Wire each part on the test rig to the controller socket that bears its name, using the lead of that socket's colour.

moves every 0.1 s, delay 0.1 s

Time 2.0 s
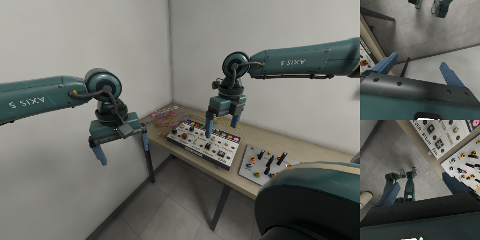C532 R535566337500600500589500545110e599506299 L457575316500600500411500454110e400523266 E472532

hold
B503500498
B511499492
B522499483
B533498475
B542497467
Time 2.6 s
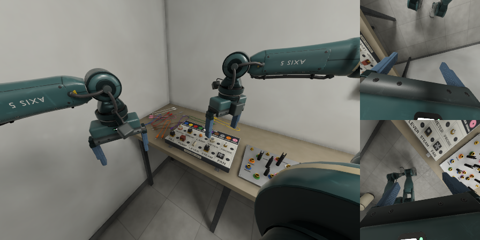C532 R534566337500600500589500545110e599506300 L457574316500600500411500454110e399523267 E472532

B550496461
B556495456
B561495453
B565495450
B566494449
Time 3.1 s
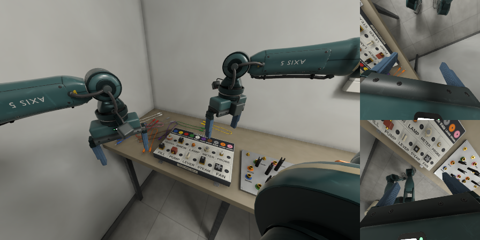C532 R535566337500600500589500545110e599506298 L457575316500600500411500454110e400523261 E472532

B565494449
B563494451
B559495454
B553495458
B546496464
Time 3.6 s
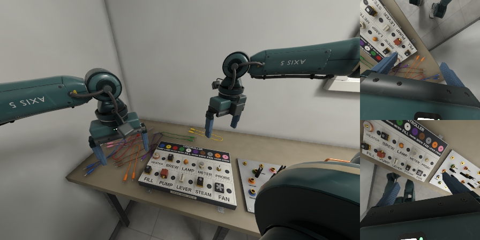C532 R535566337500600500589500545110e599506299 L457575316501600500411500454110e400523266 E472532

B537497471
B528498478
B517499486
B507500495
hold
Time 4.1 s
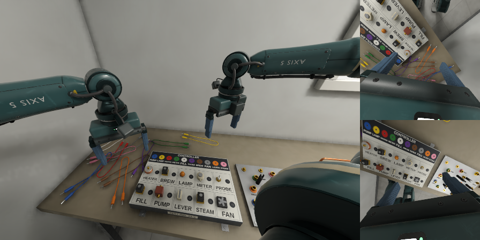C532 R535566337500600500589500545110e599506299 L457575316501600500411500454110e400523266 E472532

hold
hold
hold
E501501
E512504
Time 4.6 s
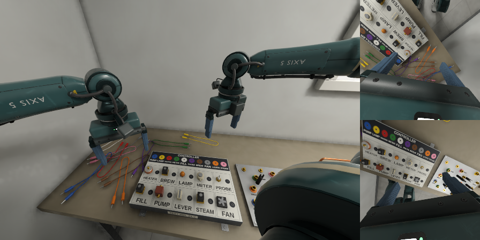C532 R535566337500600500589500545110e599506299 L457575316500600500411500454110e400523266 E472532

E526509
E533512
E525509
hold
hold
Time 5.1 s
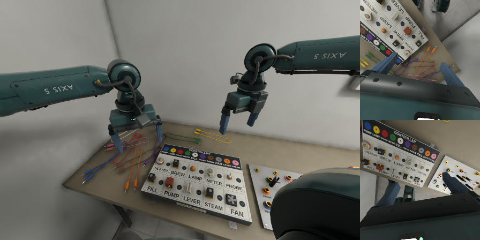C534 R547565332500600500594500534110e607505287 L467574320500600500406500465110e405522278 E479534

hold
hold
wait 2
L492500500500500500460
L482501500500500500460
L468501500500500500460
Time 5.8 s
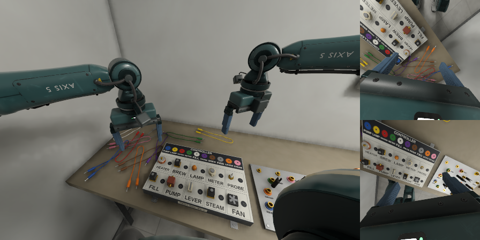C534 R548565332500600500594500534110e607505286 L466574321500600500406500466102e404522278 E480534

R500500500500501501460 L456501501500500500460
R500502503499505503460 L451502501500500500460
R500505507499511507460 L453502501500500500460
R500509513498519514460 L464501501500500500460
R500511519496527519460 L477500500500500501460
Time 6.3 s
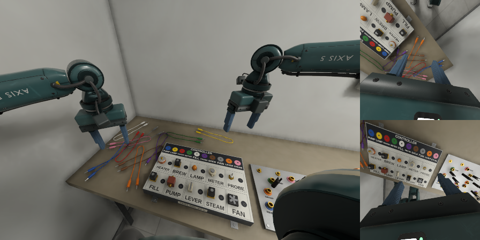C534 R548567334492600499597508522083e609507286 L443574321501600500406501466057e390525269 E480534

R501513523494531522461 L490500500
R500515524493531523500
R499516525492531523500
R498517527491531523500 L500500500
R497519529489530523500e508541497
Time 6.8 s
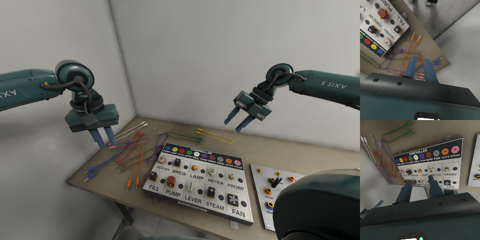C534 R548574347451587504581547464040e618529284 L438575321500600500406500466022e387526266 E480534

R495520530488530523500e503529500
R494522531486529522500
R493524532484528522500
R492527533483527521500e492546507
R490529535482526519500e487545510
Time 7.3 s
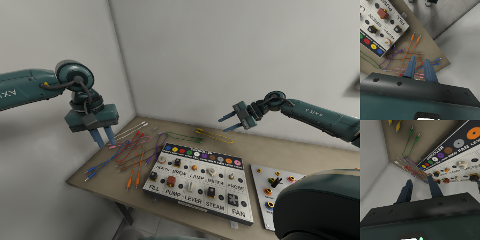C534 R546585362426565517531555422040e619551285 L438575321500600500406500466022e387526266 E480534

R486532537480526517500
R484535539478526516500
R483537541478526512500
R483537543479525508500
R485534546483525504500
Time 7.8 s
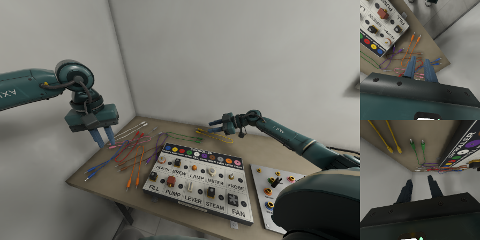C534 R537605385421550535469516406040e608574294 L438574321500600500406500466022e387526266 E480534

R489531546487524500500
R494527539491520498500
R499524529495515497500
R501518517498509497500
R502512507500504498500
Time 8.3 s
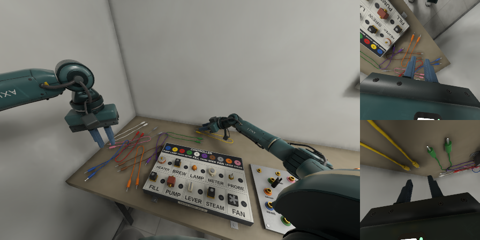C534 R532620404435558549439499421040e592581306 L438574321500600500406500466022e387526266 E480534

R502506501
hold
R501500500
hold
R500501501500500500486
R497503502
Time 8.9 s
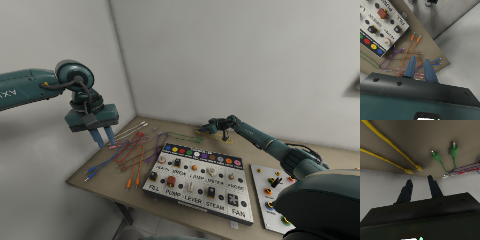C534 R533623406437559551437500423040e591582307 L438574321500600500406500466022e387526266 E480534

R494506504
R492512506
R491515506
R495515503
R499514501
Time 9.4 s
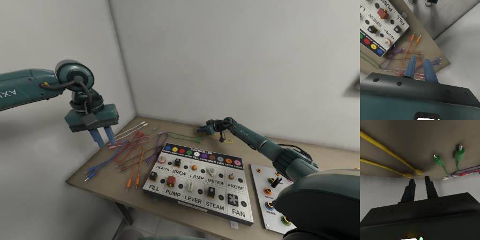C534 R530628408437559551437500423026e585584309 L438574321500600500406500466022e387526266 E480534

R500510500
R500505500
hold
hold
R500500500500500500474
